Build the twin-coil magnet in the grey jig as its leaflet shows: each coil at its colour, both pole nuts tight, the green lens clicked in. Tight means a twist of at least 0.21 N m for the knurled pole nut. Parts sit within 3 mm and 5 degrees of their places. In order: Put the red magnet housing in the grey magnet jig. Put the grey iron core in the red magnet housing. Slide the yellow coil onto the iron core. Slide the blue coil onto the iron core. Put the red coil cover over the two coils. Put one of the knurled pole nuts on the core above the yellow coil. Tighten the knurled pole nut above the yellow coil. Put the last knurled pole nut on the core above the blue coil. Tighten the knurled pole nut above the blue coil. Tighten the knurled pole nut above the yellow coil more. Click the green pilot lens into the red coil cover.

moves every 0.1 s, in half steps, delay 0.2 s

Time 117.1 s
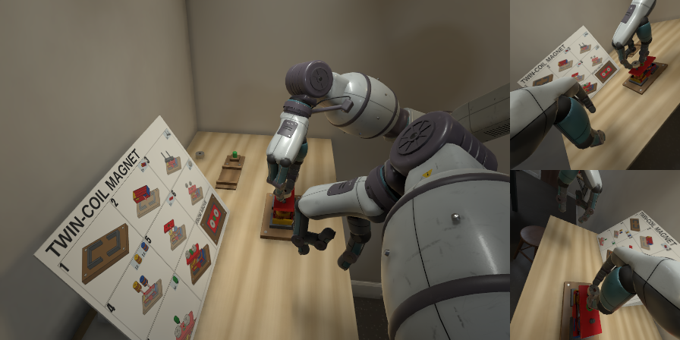C533 R519618412500600500444500417012t521536653i523581655m509556579e629607462 L531606351500600500590500457029t522476654i522408655m509446592e538558225

R500506500
hold
R500504500
R500508500
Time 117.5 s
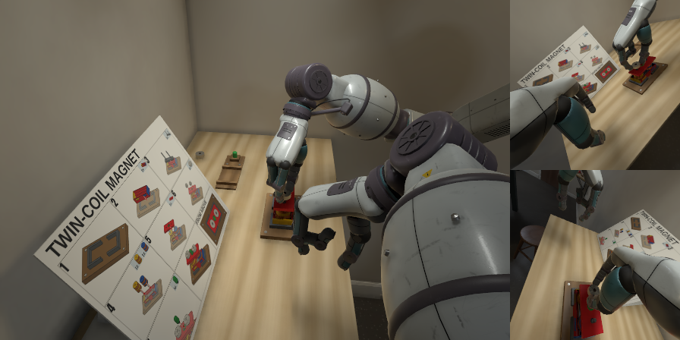C533 R519619412500600500444500417012t521536653i523581655m509556579e630608462 L531606351500600500590500457029t522476654i522408655m509446592e538558225

R501510498
hold
hold
R500500500
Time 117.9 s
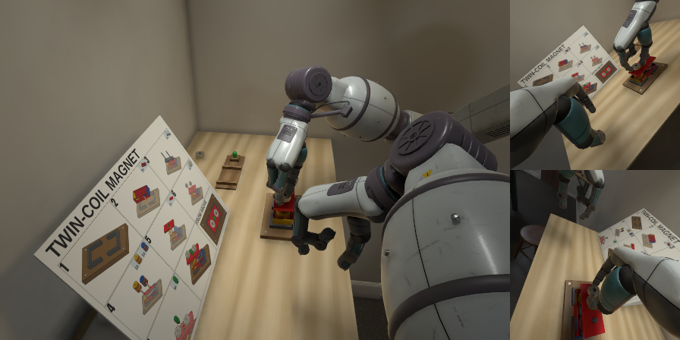C533 R519620412500600500444500417012t521536653i523581655m509556579e630608461 L531606351500600500590500457029t522476654i522408655m509446592e538558225

hold
Rt501507498i501492498
R498500499500506500500t501506498i501493498
R497500498497514501500t501505499i501494499
R498500499497530501500t501507499
R500500500500550500500t501509498i501493498
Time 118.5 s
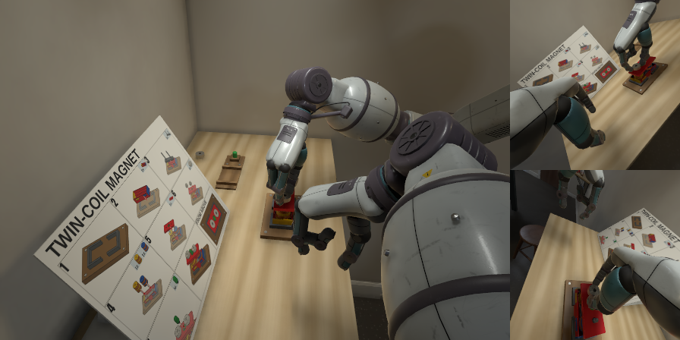C533 R519620411500600500442500419012t521535653i523580655m509556579e631609461 L531606351500600500590500457029t522476654i522408655m509446592e538558225

R501500498502574501500t501510498i501492498e536536471
R501500498502590501500t501508498i501493498
R501500498502600501500t502508498e523554435
R501500498502606501500t502509498i501492498
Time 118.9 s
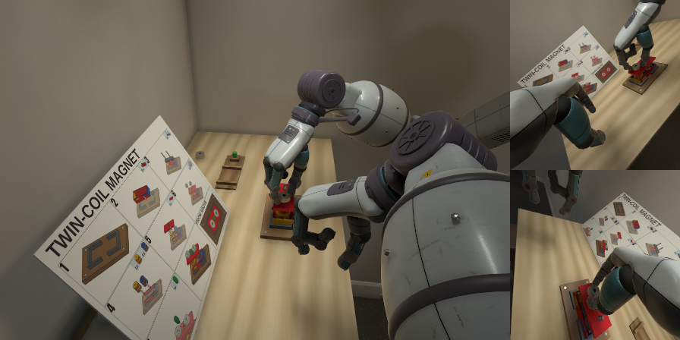C533 R519621411500600499414499450012t521535653i523581655m509556579e638616455 L531606351500600500590500457029t522476654i522408655m509446592e538558225

R501500498502608501500
R501502498503608499500
R501500498503608499500
R501500498505602499500
